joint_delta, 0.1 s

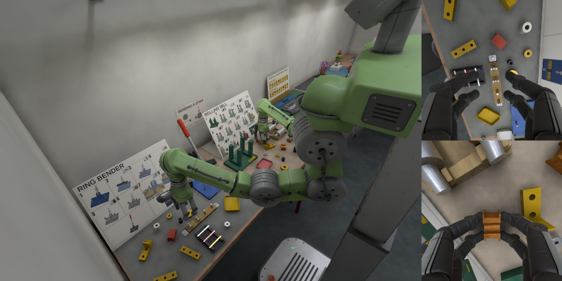R joints 11 6 39 55 44 -125 -121, 544 -288 19, 0 0 -100, -90 44 0, 22, tips 18 -19 146, 18 20 146, -18 19 146, -18 -19 146. L joints 35 -18 81 51 118 151 -108, 416 433 145, 0 0 -100, 98 -17 0, 43, tips 18 29 147, 18 -29 147, -18 -29 147, -18 29 147. Torso joints 745. Base. Camera -61 698 841, 61 -55 -58, -71 -71 -7

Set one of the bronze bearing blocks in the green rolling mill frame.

R500498503501502496502484t500521490i500471486m500471486r500529486 L500500500500500500500501t500500500i500499500m500499500r500501500 B500500500
